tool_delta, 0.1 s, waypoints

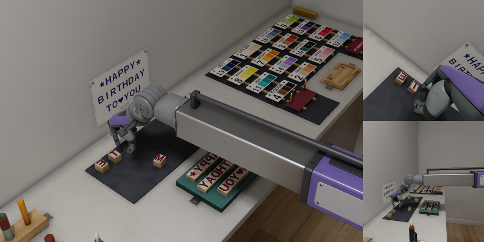R -175 883 964, 0 100 0, -74 1 67, 17, tips 15 23 121, 15 73 123, 6 36 87, -8 31 78, -18 32 70. Base. Camera 1743, -1 64 77, 100 2 0

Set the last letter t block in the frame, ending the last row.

R516526509499500501501t500500500i501500500m500500499r500500499l500500500 B500500500
